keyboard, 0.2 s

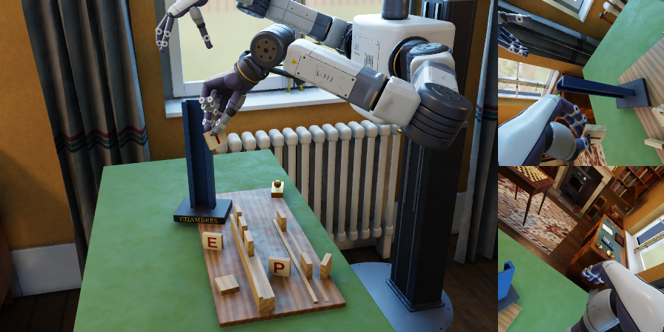R -166 198 1253, 0 100 0, -98 0 -21, 96, tips 15 -12 123, 21 106 124, 4 106 125, -13 107 122, -28 104 102. L -84 327 977, -44 86 -24, 47 0 -88, 6, tips 14 -36 124, 24 -57 125, 6 -57 125, -10 -42 56, -22 -42 50. Camera 607, -1 39 92, 100 3 0

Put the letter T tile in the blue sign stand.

L> a10 r19 w24 e8 x6
